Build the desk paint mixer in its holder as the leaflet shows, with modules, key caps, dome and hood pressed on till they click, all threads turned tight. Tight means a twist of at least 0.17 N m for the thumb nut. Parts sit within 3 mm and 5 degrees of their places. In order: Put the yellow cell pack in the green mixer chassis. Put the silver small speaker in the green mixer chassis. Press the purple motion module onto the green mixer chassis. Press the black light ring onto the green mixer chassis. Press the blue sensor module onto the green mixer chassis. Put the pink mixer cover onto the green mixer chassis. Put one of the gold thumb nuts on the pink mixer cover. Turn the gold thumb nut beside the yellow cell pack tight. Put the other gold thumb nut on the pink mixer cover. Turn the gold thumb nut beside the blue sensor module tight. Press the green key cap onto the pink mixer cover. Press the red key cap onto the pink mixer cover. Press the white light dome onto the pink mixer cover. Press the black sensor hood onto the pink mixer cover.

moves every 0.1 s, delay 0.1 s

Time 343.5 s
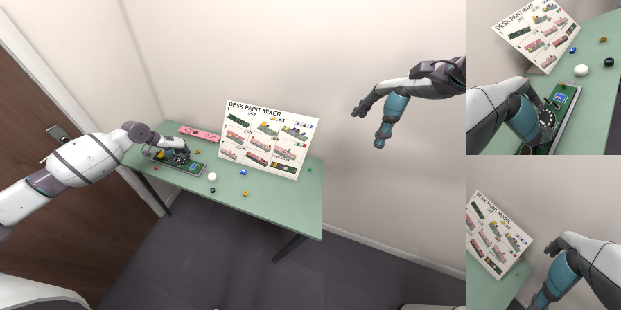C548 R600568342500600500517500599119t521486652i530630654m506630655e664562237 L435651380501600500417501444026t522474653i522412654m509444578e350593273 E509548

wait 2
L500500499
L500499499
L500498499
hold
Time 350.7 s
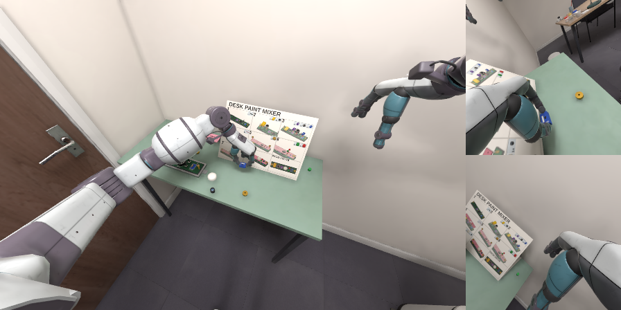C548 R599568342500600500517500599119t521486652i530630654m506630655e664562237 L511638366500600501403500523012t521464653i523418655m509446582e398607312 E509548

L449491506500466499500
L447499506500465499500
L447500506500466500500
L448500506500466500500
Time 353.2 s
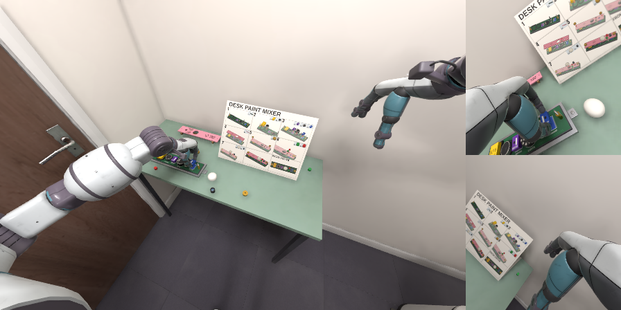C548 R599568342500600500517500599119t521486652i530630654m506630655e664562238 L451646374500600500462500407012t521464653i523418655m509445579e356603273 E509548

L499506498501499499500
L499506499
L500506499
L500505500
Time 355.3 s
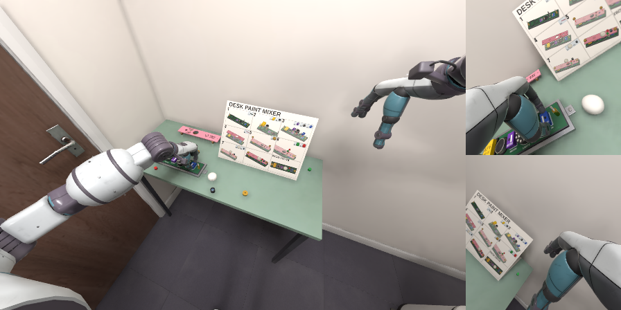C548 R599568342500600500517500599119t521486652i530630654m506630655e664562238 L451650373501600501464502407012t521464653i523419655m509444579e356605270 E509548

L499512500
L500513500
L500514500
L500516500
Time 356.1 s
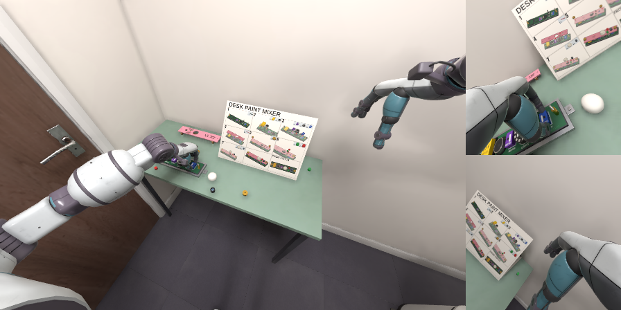C548 R599568342500600500517500599119t521486652i530630654m506630655e664562238 L451651374500600501464501407012t521464653i523418654m509444578e356605271 E509548

hold
hold
Lt502476493
L500502499
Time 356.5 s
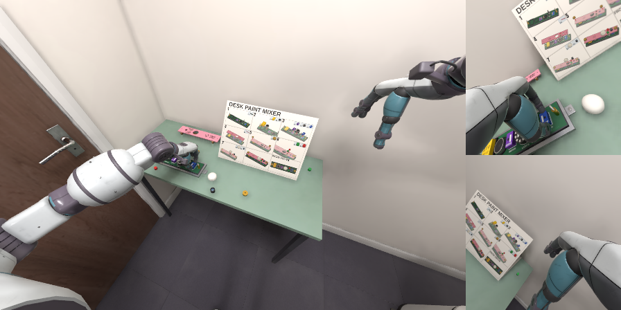C548 R600568342500600500517500599119t521486652i530630654m506630655e664562238 L451651374500600501464501407013t521465653i523419654m509444578e356605270 E509548

L499501499
L499500499
L500499500
L500499500
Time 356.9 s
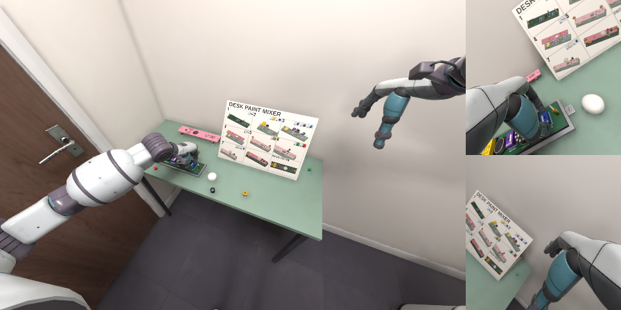C548 R600568342500600500517500599119t521486652i530630654m506630655e664562237 L451651373501600501464501407012t521464653i523418654m509444578e356605270 E509548

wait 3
L500500500t501487497i502512497
L500501500t500499500i500501500
Lt500501500i500499500
hold
Lt500500499i500499500
L500500500t500501500
Lt500504500i499496500
Lt501509500i499492500m500501506
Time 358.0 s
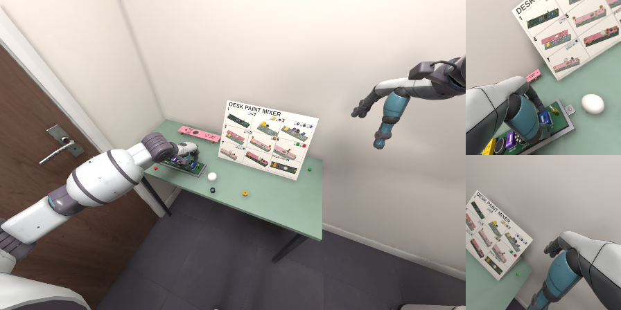C548 R600568342500600500517500599119t521486652i530630654m506630655e664562237 L451651373500600501464501407017t521467653i523416655m509444578e356605270 E509548

Lt501508500i499492500m500502509
Lt500504500i499496500m500501510
Li500501500m500500508
L500495500t500502500i500499500m500500506
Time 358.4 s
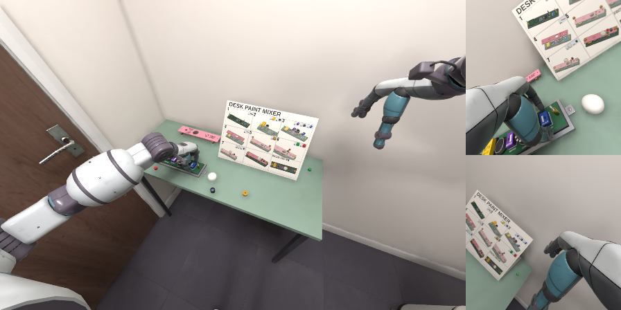C548 R600568342500600500517500599119t521486652i530630654m506630655e664562237 L451651373500600501464501407027t521475653i522408655m509446588e356605270 E509548

L500486500t500506500i500495500
L500472504t500509500i499491500
L500459511t500511500i500489500
L499459528t500509500i500491500
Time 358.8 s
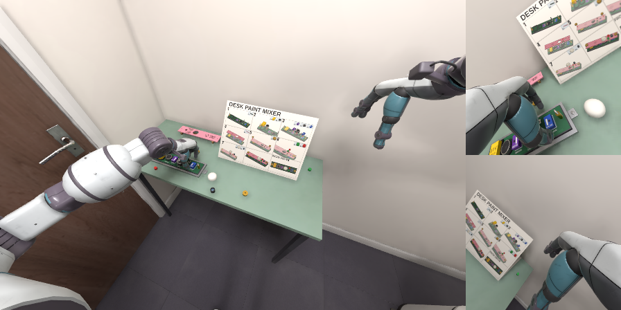C548 R600568342500600500517500599119t521486652i530630654m506630655e664562238 L451643374500600501464502407036t521481653i521403655m509446593e356603271 E509548

L498471549t500506500
L498487565
R500501502 L497496572499500500500
L497499574
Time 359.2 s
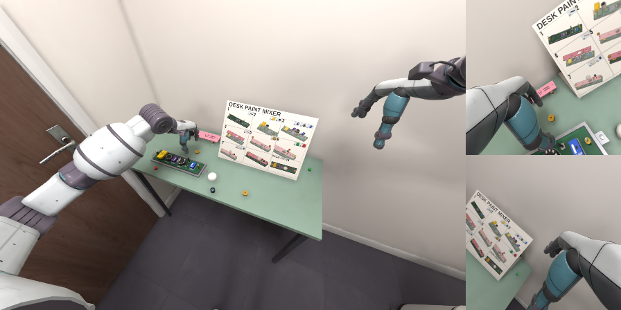C548 R600568342501600500517500599119t521486652i530630654m506630655e664562238 L450633394500600501463501407047t521488653i522396655m509446593e362602284 E509548

L497500574
L497501572
L498506568e539492541
L498513557501499501500
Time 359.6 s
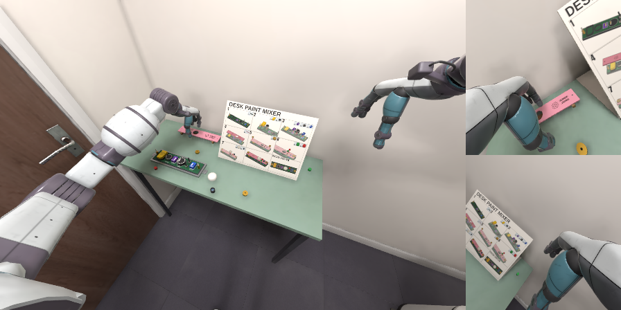C548 R599568342501600500517500599119t521486652i530630654m506630655e664562238 L449633420501600499463500407047t521488653i522395655m509446593e378602302 E509548

L498523541
L498529522
L498525509
L499515502
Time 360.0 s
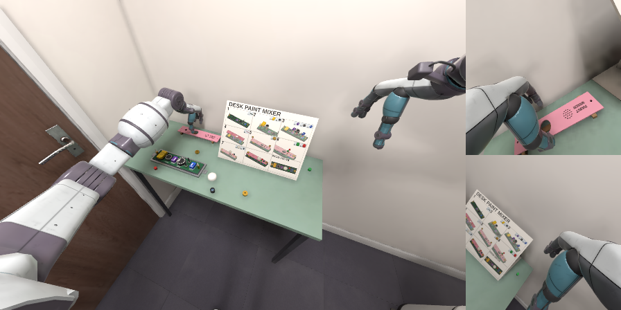C548 R599568342500600500517500599119t521486652i530630654m506630655e664562237 L449642438500600499464499407047t521488653i522395655m509446593e390601312 E509548

L500507499501500500500
L500503499
hold
hold
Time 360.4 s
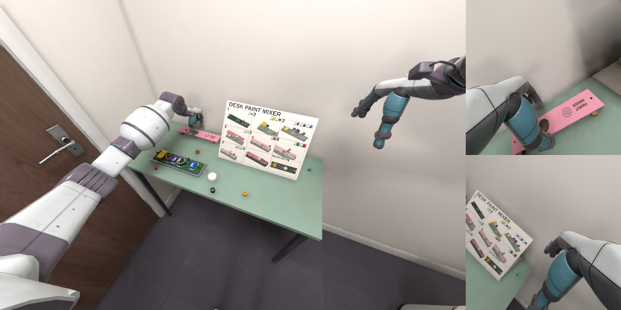C548 R599568342500600500517500599119t521486652i530630654m506630655e664562238 L449644438500600500464500407047t521488653i522395655m509446593e391602311 E509548

hold
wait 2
L501506502500501500500
L502513503
L502520503500502500500
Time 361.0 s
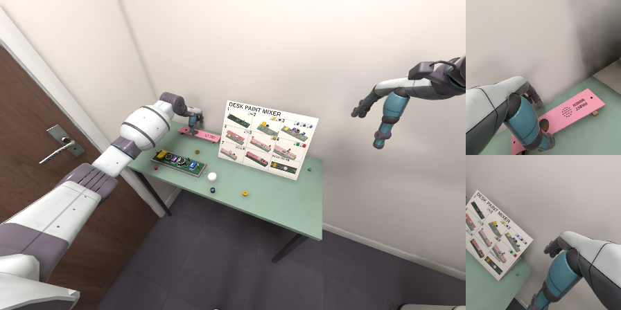C548 R600568342500600500517500599119t521486652i530630654m506630655e664562238 L449646438500600500463500407047t521488653i522395655m509446593e391602311 E509548

L502521502
L501518501
L500513500
L500506500
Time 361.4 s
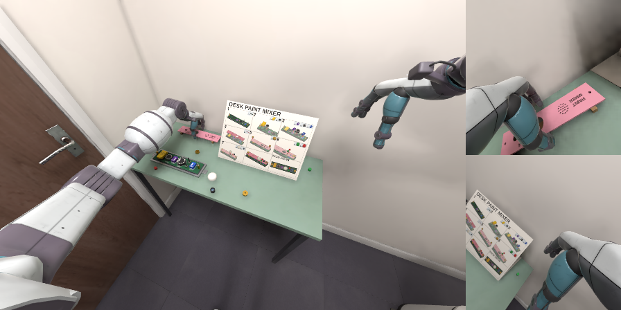C548 R599568342500600500517500599119t521486652i530630654m506630655e664562238 L449653439500600500462500408047t521488653i522395655m509446593e393604311 E509548

hold
L500501500
hold
hold
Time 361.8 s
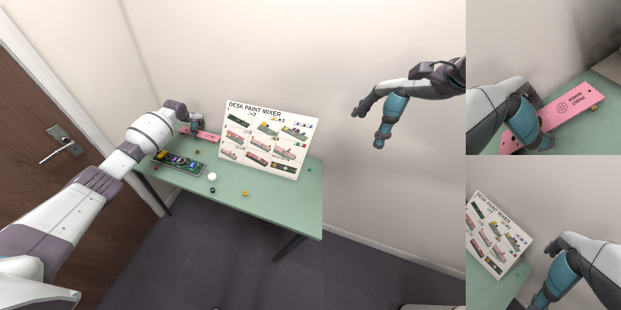C548 R599568342500600500517500599119t521486652i530630654m506630655e664562238 L449654439500600500462500408047t521488653i522395655m509446593e394605311 E509548

hold
L500499500500500501500
Lt500497500i500502500
Lt500494500i500505500
Lt500490500i500509500
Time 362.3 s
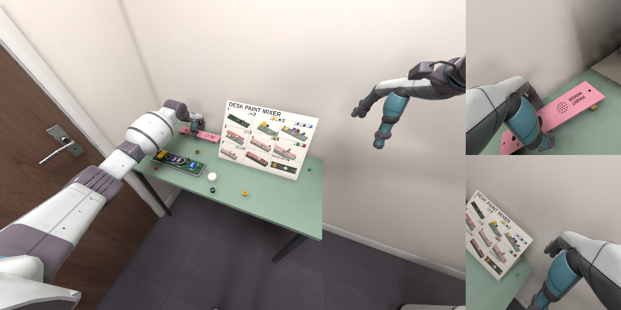C548 R599568342500600500517500599119t521486652i530630654m506630655e664562238 L449654439500600500462500408046t521487653i522396655m509446593e394605311 E509548

Lt500489500i500510500
L499500500t500501500i500501500
Lt501495499i501506499m500500499
Lt501487498i502514498m500500496
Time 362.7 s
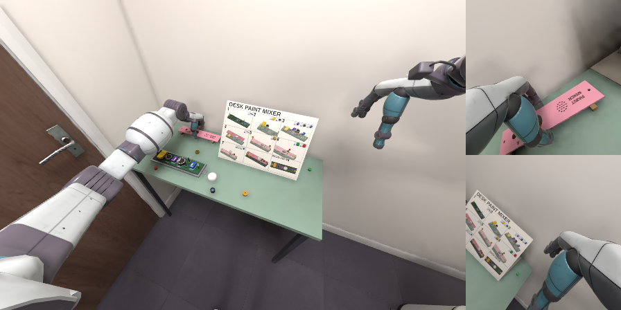C548 R599568342500600500517500599119t521486652i530630654m506630655e664562238 L449654439499600500462500408036t521481654i521403655m509446593e394605311 E509548

Lt502476496i503523496
L500499500m500500496
L501490500t502476496i503523496m500500496
L501479499500501499500m500500496
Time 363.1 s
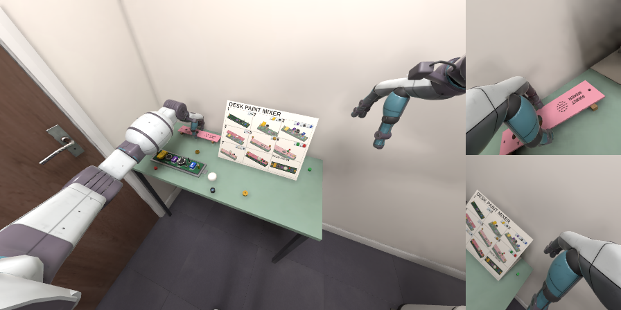C548 R599568342500600500517500599119t521486652i530630654m506630655e664562238 L449654439499600500462500408032t522478653i522406654m509446588e394605311 E509548

L500463498500504499500m500500496
L498454494500510500500m500500496
L495457487500520500500
L492470479499530500500m500500496
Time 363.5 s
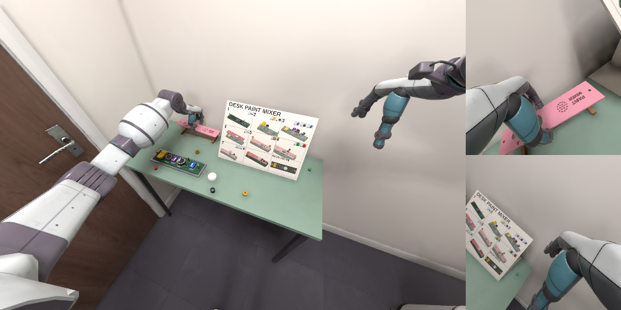C548 R599568342500600500517500599119t521486652i530630654m506630655e664562238 L449639438500600501453501412032t522478653i522406654m509446583e391601312 E509548

L491484476499537500500
L491490476499538500500
L492497476498538499500m500498498
L492500475498538499500
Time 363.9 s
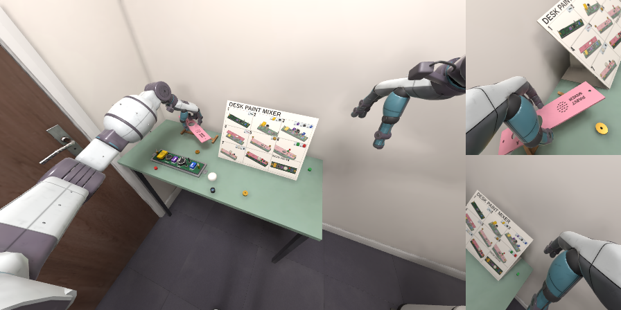C548 R600568342500600500517500599119t521486652i530630654m506630655e665562238 L446633428499600501417500444032t522478653i522406654m509446580e385596311 E509548

L492500475498538499500
L491500475498538500500
L491499476498538500500
L492500475498538500500e508487513
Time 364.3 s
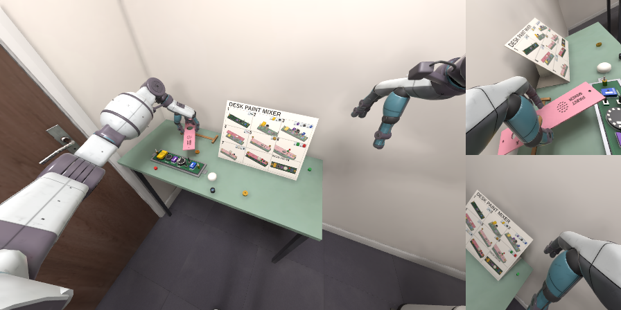C548 R599568342500600500517500599119t521486652i530630654m506630655e664562238 L442633418500600501400500493033t522478653i522406654m509444578e385593314 E509548

L493500475499538500500
L492500475499538501500
L492500476498538501500
L492500476498538501500e502480512
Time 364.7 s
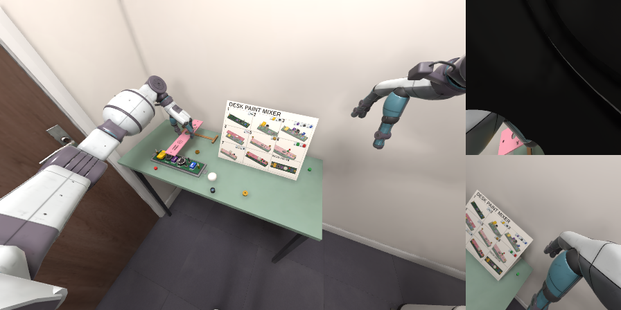C548 R599568342500600500517500599119t521486652i530630654m506630655e664562238 L438633408501600502410500543033t522478653i522406654m509444578e387590317 E509548

L493500476498538501500e494471510
L491499475499538501500e489466509
L491499475499538501500e490467507
L491499475499538500500e489467506
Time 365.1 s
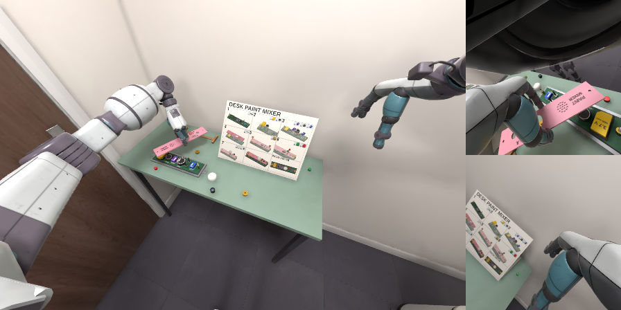C548 R599569342500600500517500599119t521486652i530630654m506630655e664562238 L435633399501600501444500583033t522478653i522406654m509444578e385580320 E509548

L491500475499538500500e488466505
L491501475499538501500e488465504
L492502476499538501500e490464503
L492503477499537501500e491464503
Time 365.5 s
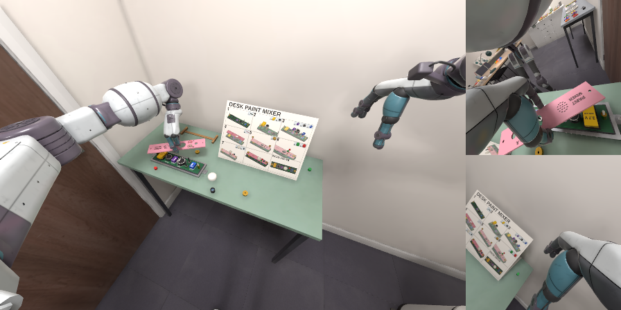C548 R599568342500600500517500599119t521486652i530630654m506630655e664562238 L432633389501600501492499600033t522478653i522406654m509444578e380567322 E509548

L493507479499532500500e493468502
L494511482499526500500e495474502
L496513489499517500500e499483502
L498514494499509501500e502493503
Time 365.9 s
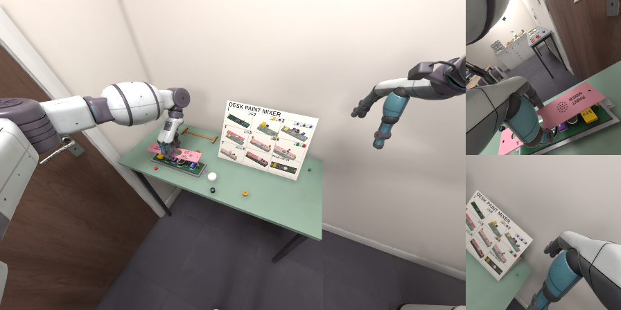C548 R600568342500600500517500599119t521486652i530630654m506630655e664562238 L429636382501600500530499595033t522478653i522406654m509444578e376555322 E509548

L499509498e502498502
L500504500500501500500
hold
hold
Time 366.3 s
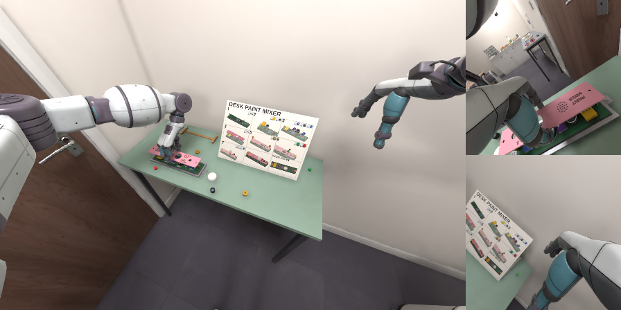C548 R599568342500600500517500599119t521486652i530630654m506630655e664562237 L429640380501600499538500593033t522478653i522406654m509444578e376552322 E509548

hold
hold
hold
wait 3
L501501502500500501500
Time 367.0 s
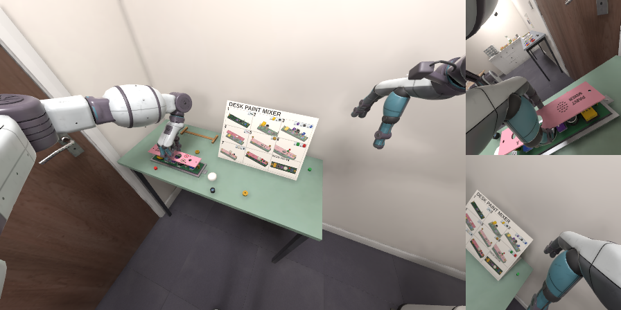C548 R599568342500600500517500599119t521486652i530630654m506630655e664562238 L429640380501600499538500593033t522478653i522406654m509444578e376552323 E509548

L501502503
L501503504
L501503504500499501500
L501503504
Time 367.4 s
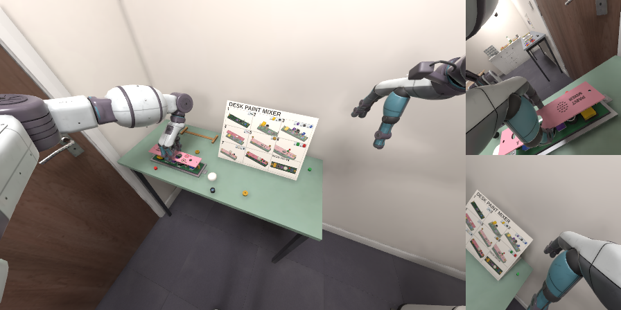C548 R599568342500600500517500599119t521486652i530630654m506630655e664562238 L429641381500600499538501593033t522478653i522406654m509444578e378553323 E509548

L501503503
L500504501
L500504500
L500505500
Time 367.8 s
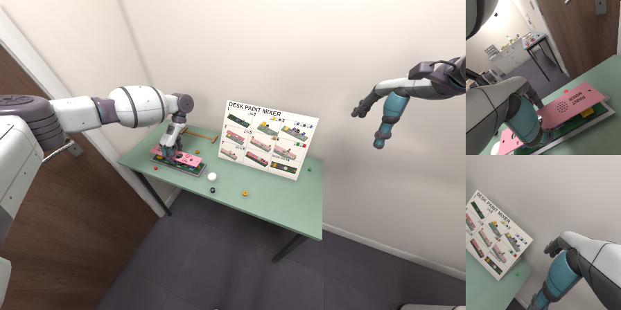C548 R599568342500600500517500599119t521486652i530630654m506630655e664562238 L429642382499600499537501593033t522478653i522406654m509444578e379554324 E509548

L500505500
L500505500
L500505500
L500505500
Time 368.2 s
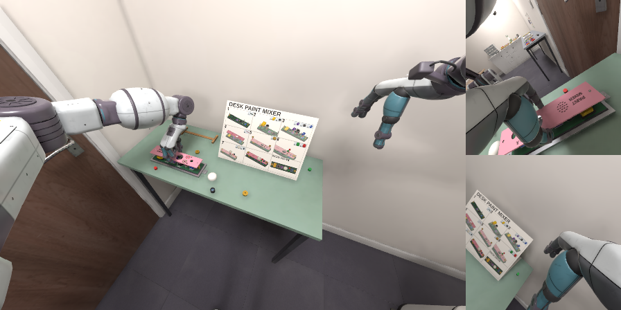C548 R599568342500600500517500599119t521486652i530630654m506630655e664562238 L429644382499600499537501593033t522478653i522406654m509444578e379555324 E509548

L500505500
L500504500
L500504500
L500505500
